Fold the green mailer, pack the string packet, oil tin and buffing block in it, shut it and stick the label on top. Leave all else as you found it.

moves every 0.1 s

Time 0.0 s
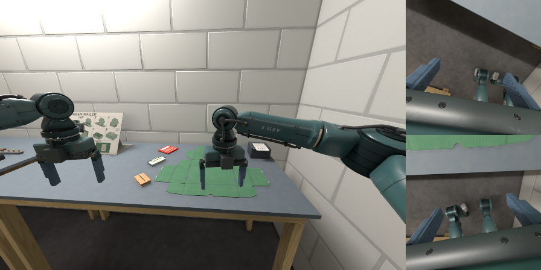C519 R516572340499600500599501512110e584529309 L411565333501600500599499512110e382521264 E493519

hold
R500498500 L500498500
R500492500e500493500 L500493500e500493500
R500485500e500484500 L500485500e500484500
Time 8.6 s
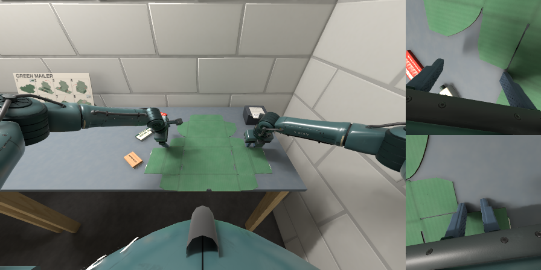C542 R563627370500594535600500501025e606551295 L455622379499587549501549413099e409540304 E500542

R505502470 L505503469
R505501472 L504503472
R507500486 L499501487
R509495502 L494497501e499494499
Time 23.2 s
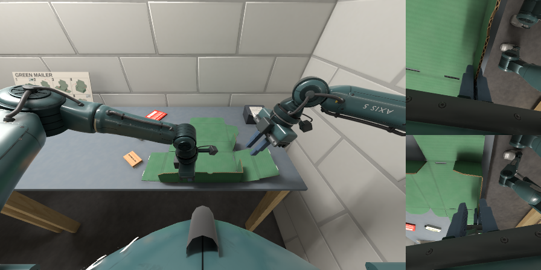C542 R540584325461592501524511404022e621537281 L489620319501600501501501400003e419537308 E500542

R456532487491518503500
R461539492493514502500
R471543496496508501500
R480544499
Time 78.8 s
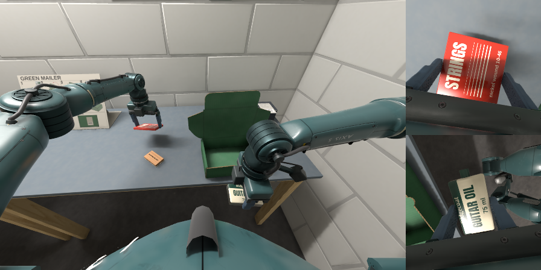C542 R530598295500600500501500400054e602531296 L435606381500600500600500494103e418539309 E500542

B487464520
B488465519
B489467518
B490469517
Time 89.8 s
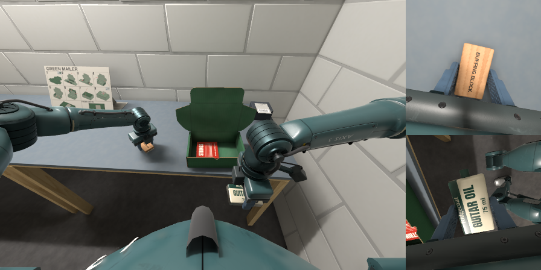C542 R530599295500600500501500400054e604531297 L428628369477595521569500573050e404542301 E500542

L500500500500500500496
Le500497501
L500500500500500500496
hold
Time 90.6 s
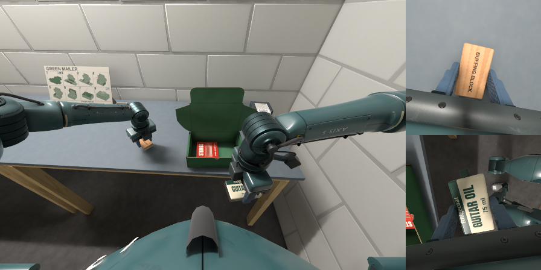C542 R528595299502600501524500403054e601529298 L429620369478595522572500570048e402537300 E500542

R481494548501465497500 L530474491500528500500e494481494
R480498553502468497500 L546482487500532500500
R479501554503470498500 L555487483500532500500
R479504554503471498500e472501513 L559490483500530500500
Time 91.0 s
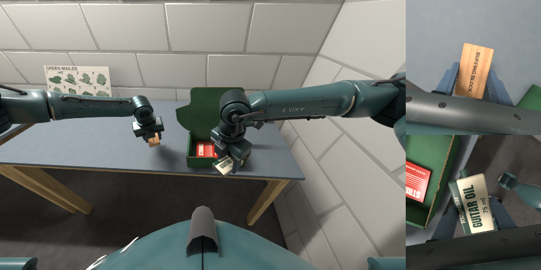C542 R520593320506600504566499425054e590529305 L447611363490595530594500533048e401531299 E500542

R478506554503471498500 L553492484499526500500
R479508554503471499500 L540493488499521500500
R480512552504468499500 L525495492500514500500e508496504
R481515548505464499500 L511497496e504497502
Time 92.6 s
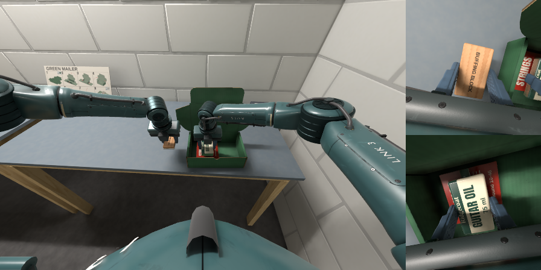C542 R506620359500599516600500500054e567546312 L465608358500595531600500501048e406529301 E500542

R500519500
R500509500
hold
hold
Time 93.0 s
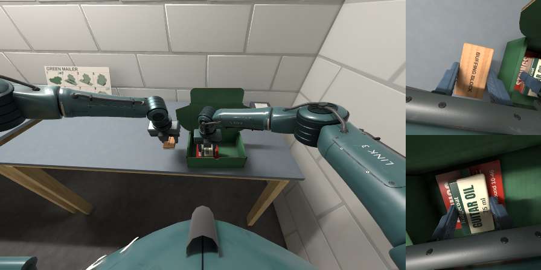C542 R506623359500599516600500500054e566548312 L465608358500595531600500501048e406529302 E500542

R501502500500501500510
hold
hold
hold
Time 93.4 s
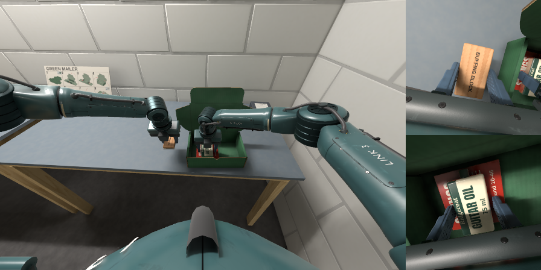C542 R506623359500599516600500500064e566548312 L465608358500595531600500501048e406529301 E500542

R500497500
R500481500
R500464500
R500455500
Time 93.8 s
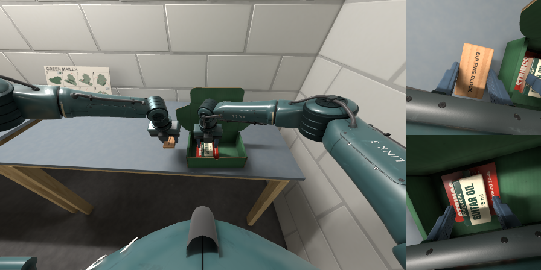C542 R506613359500599516600500500064e568544312 L465608358500595531600500501048e406529301 E500542

R501456499
R510460495499504500500
R521462491498508500500
R530461488498511500500
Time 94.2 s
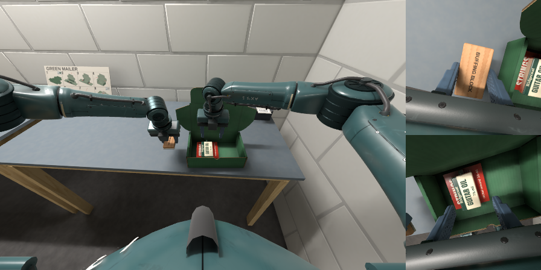C542 R512596357501599515600500492064e574535311 L465608358500595531600500501048e406529301 E500542

R535458486498512500500 L503498500
R538458486498514500500 L514488500
R541460487497516500500 L528478499
R544462489497518501500e532480482 L544478498e532488512
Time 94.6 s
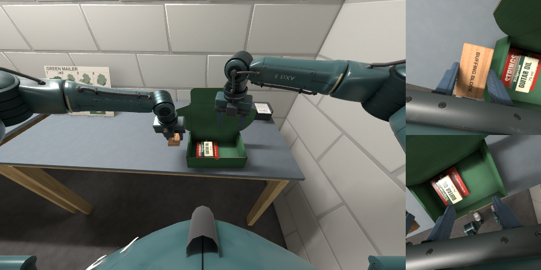C542 R528578351503599511596500471064e588526305 L473603358500595531600500501048e410527303 E500542

R547465491497520501500 L555485498e543490515
R551471494496524501500 L561491498500501500500e549496515
R553478499496527502500 L561495498e551501513
R553488508496532503500 L562498498e554504510
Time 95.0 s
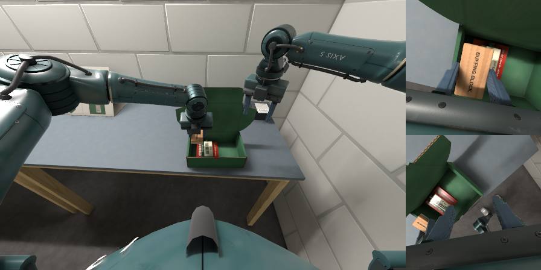C542 R550567349503600505579501439064e601521296 L499599357500595531600500500048e430525309 E500542

R550497518496536503500 L562501498e555507506
R537506530496540503500 L562505498e557510502
R520509540497540504500 L558507498
R498506547499537504500 L545511499
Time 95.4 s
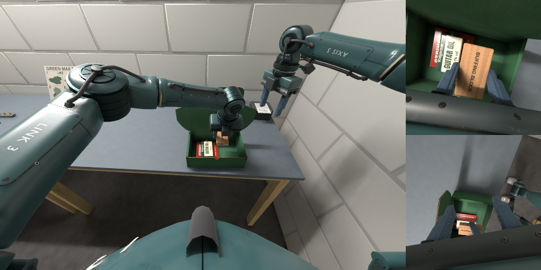C542 R563568360499600499539500408064e601523297 L521600356500595530600500500048e454529310 E500542

R483500549500533504500 L530513499
R476496541501525503500 L515509500
R478494529501516502500
R486496516501508501500
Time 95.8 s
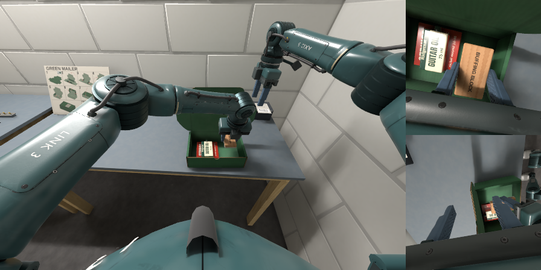C542 R555567378493600499500499400064e582524306 L530604355500595531600500500048e463533309 E500542

R493498506
hold
hold
L500500500
hold
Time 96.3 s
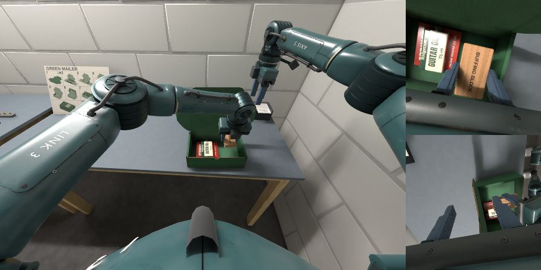C542 R554567378493600500500500400064e580524307 L530604355500595531600500500048e462533309 E500542

R499500501
hold
hold
hold
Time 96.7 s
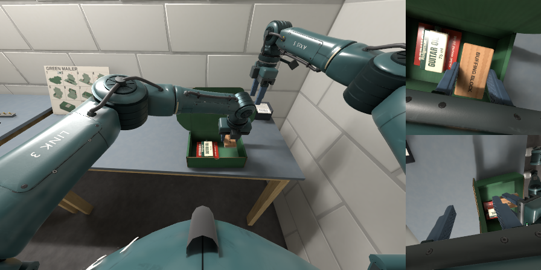C542 R554567378493600500500500400064e579524307 L530604355500595531600500500048e462533309 E500542

L502511506
L504523511500499500500
L503531509
L501533504
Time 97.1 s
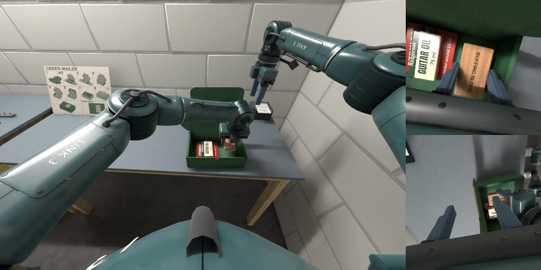C542 R554567378493600500500500400064e579524307 L531612358500595530600500501048e466540309 E500542

L500533501e508518498
L500532500e507517497
L500525500e504513497
L500517500
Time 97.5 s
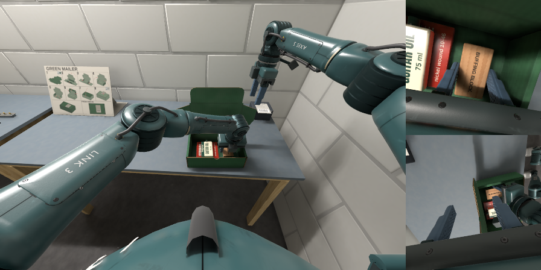C542 R554567378493600500500500400064e579524307 L531626359500595531600500501048e469547307 E500542

L500507500
hold
L500501500
hold
R500500500500500500496 L500501500500500500510
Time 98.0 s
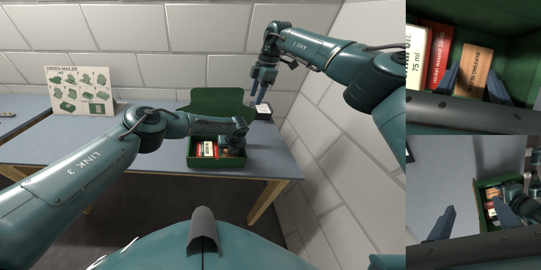C542 R554567379493600500500500400064e579524308 L531627359500595531600500501048e469548307 E500542

hold
hold
hold
hold
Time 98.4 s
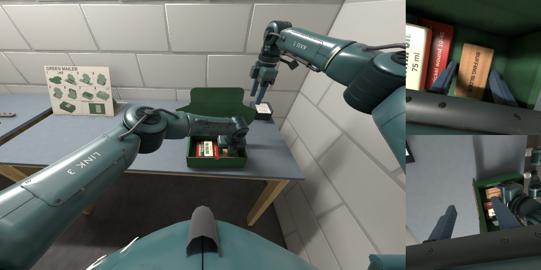C542 R554567378493600500500500400060e579524307 L531627359500595531600500501058e469548307 E500542

R500500500500500500496
hold
R500500500500500500496
hold
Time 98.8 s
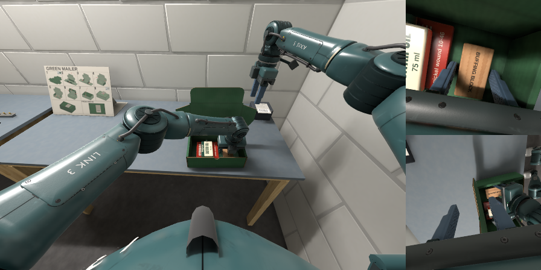C542 R554567378493600500500500400053e579524307 L531627359500595531600500501058e469548307 E500542

R500500500500500500496
hold
R500500500500500500496
hold
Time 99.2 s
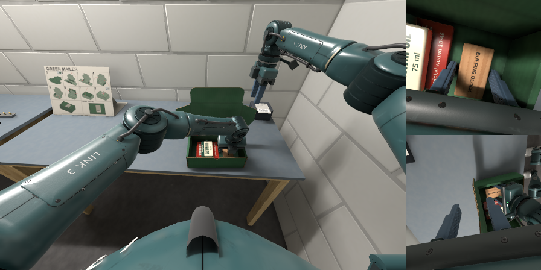C542 R554567378493600500500500400045e579524307 L531627359500595531600500501058e469548307 E500542

R500500500500500500496
hold
R500500500500500500496
hold
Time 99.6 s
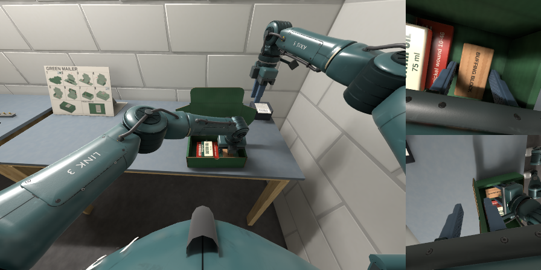C542 R554567378493600500500500400037e579524307 L531627359500595531600500501058e469548307 E500542

R500500500500500500497
R500498500 L500497500
R501487499 L500479500
R501480497 L500459500
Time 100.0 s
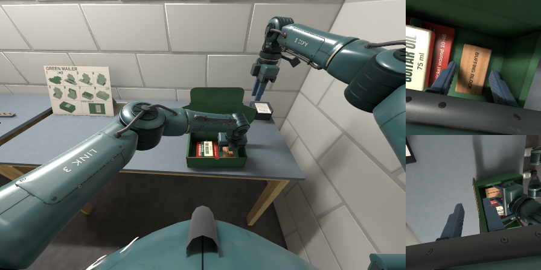C542 R554563378493600500500500400034e579523307 L531622358500595531600500501058e468546308 E500542

R502495495500499500500 L500449499
R502516496 L498450497500502500500e489468503
R502518498 L490461489502510500500e472467505
R501507499 L479472479504519500500e455468506
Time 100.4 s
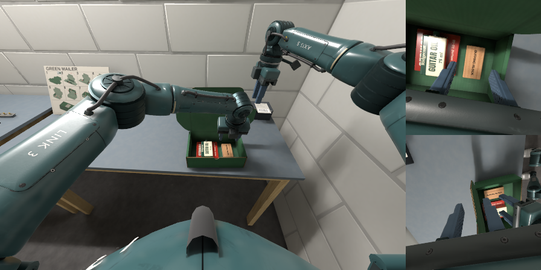C542 R555567377493600500501500400034e582523306 L528603355503594533600500491058e461533309 E500542

L465474475504525499500e440470504
L456470479504527499500
L451467487504527498500
L449468494504526498500
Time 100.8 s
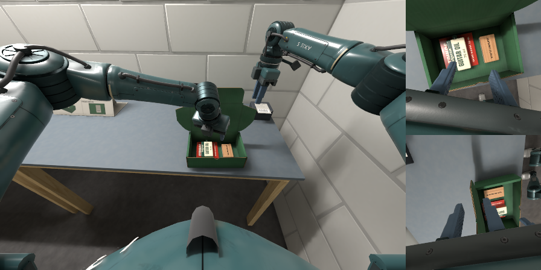C542 R555567377493600500501500400034e582524306 L512591348517592536591499459058e433522309 E500542

L447469501504525498500e430492479
L447469506503525498500e436498475
L447471512503526497500e442506473
L448475517503526497500
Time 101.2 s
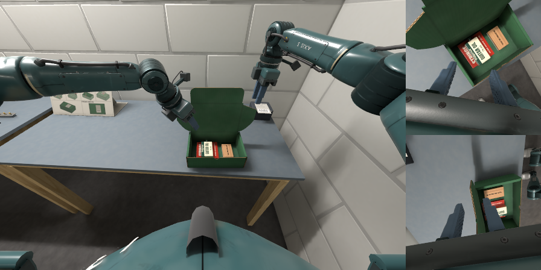C542 R555567377493600500501500400034e582524307 L490578351533589532570500428058e405521299 E500542

L449480523502527496500
L452484528502529496500
L462493533503529495500e495527502
L474503535502528495500e513527515
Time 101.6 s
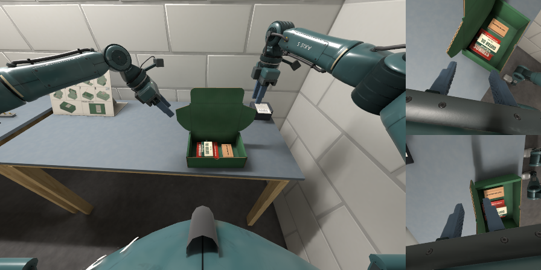C542 R555567377493600500501500400034e582524307 L469572364552584516531499405058e395530294 E500542

L482511535501527496500
L492515531502523496500
L500518525502517497500
L502513514501509499500
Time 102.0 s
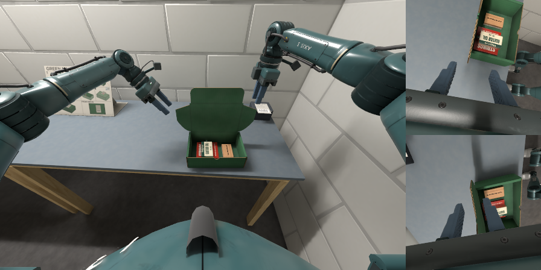C542 R555567377493600500501500400034e582524306 L466578376559581501502499400058e408538303 E500542

hold
L500500501
hold
R499503500 L502502501500500500496
